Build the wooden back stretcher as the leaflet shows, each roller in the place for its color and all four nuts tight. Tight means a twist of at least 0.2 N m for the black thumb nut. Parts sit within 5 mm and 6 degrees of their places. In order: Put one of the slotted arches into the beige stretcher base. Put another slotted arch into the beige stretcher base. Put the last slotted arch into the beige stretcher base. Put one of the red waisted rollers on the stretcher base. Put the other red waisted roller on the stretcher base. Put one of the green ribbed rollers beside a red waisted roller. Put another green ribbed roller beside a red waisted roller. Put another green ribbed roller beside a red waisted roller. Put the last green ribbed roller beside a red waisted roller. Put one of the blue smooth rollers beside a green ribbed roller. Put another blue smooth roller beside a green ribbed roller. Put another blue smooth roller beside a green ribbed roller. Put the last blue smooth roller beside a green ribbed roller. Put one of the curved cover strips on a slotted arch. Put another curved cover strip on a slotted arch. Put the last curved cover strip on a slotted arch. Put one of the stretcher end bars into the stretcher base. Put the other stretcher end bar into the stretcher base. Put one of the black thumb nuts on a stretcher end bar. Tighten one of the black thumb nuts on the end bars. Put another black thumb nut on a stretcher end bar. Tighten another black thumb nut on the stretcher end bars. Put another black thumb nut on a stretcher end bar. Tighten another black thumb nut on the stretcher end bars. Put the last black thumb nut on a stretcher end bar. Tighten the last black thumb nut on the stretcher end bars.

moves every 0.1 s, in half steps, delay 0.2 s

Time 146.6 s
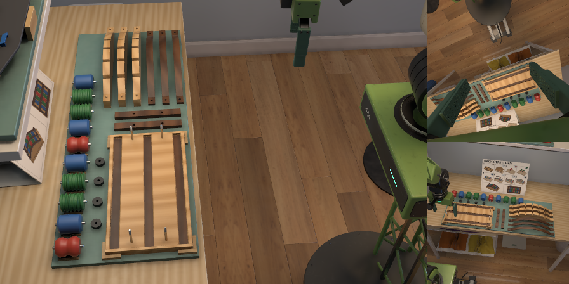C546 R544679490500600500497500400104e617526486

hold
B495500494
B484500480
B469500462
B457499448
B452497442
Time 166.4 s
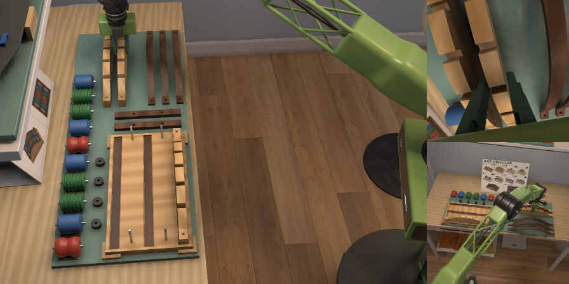C546 R427788618500600500600500509029e518673569

hold
R500500500500500500484
hold
hold
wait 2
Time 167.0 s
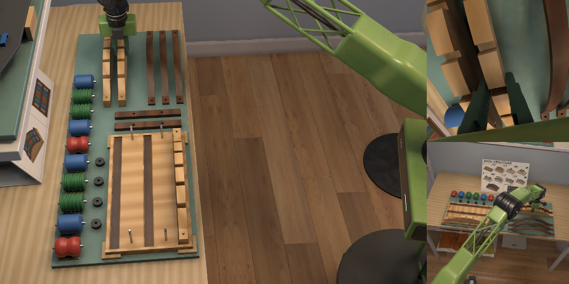C546 R427788618500600500600500509022e518673569

hold
hold
hold
R500466500
R502430496
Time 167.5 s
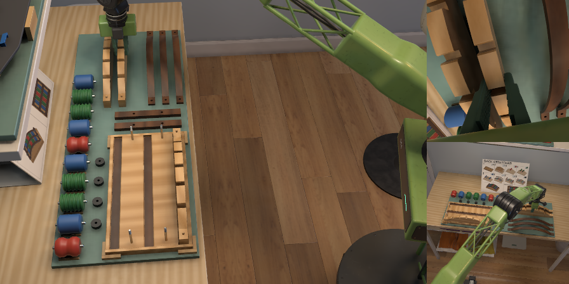C546 R427788618500600500600500509022e518673569

R507408479
R510414458
R515432432
R520454410
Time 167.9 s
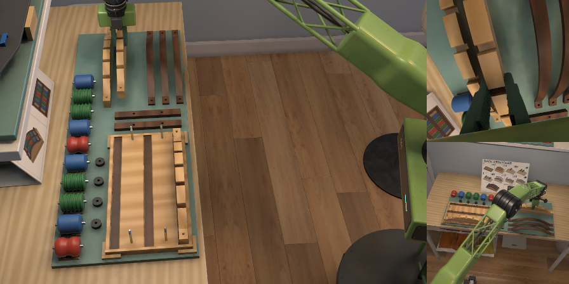C546 R428774615500600500600500509022e522661564

R523478400
R524488399500500500500
R526494398
R526496398
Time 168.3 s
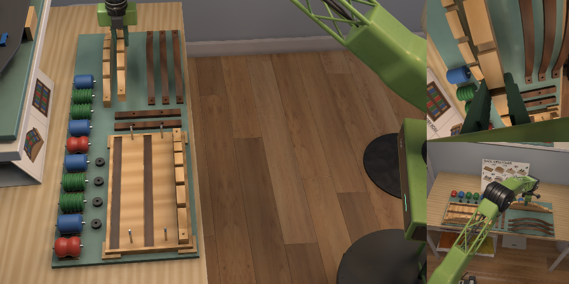C546 R432766598500600500600500509022e525649554

R524498399
R524498399
R526496398502500499500
R526496398
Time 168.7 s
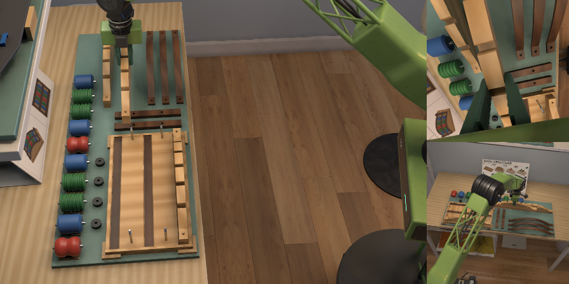C546 R437766575499600501600500509022e527637541

R524498396
R524498399
R526496398
R526498398
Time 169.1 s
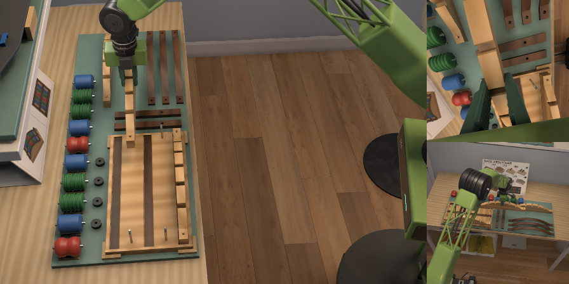C546 R444766549500600502600500509022e530628524

R526498398
R524498399
R524496399500500500500
R524498399
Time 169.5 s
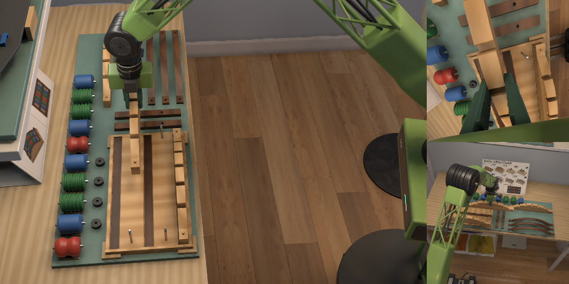C546 R449766529500600502600500509022e532624514

R526502398
R524508399
R523524407
R520542423
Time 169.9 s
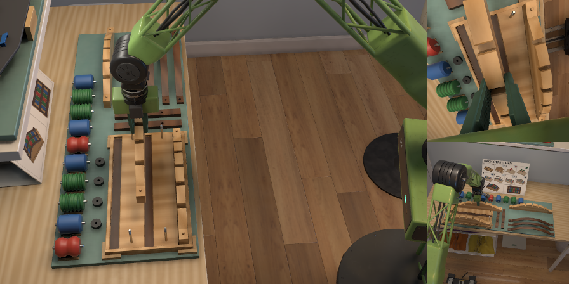C546 R454766507500600502600500509022e534620500

R511552453
R505550481
R502532496500500500500
R500512497
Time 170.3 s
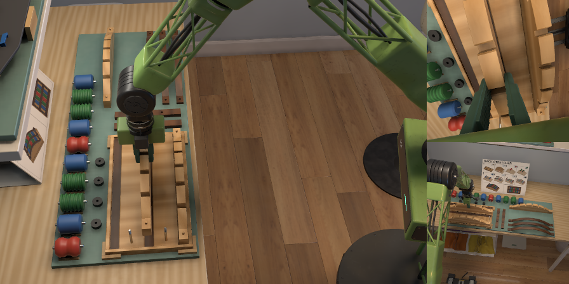C546 R458775490500600502600500509022e531622490

hold
hold
hold
hold
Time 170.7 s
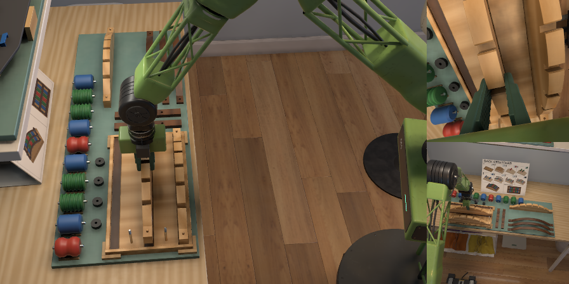C546 R458780489500600502600500509022e529625490

R500510500
R500520500
R500518500
R500510500
